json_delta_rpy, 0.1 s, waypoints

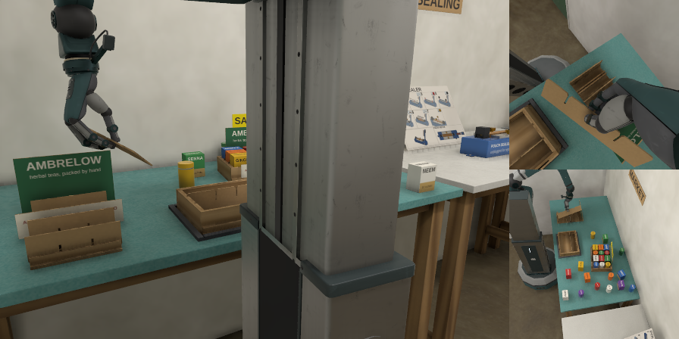R 140 -388 194, -61 -7 -79, 74 32 -59, 0, tips 17 42 122, 22 57 125, 5 55 124. Base. Camera 155 414 322, -37 -90 -25, -92 38 0

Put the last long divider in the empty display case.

{"arm": {"position": {"x": -16.8, "y": 11.6, "z": -6.0}, "rotation": {"roll": 8.4, "pitch": -2.9, "yaw": 16.9}, "thumb": {"thumb_x": 0.3, "thumb_y": 6.5, "thumb_z": -2.2}, "index": {"index_x": -0.3, "index_y": -2.9, "index_z": -0.9}, "middle": {"middle_x": 0.1, "middle_y": -3.1, "middle_z": -1.4}}, "base": {"forward": -0.1, "left": 0.0, "turn_left": 0.0}}
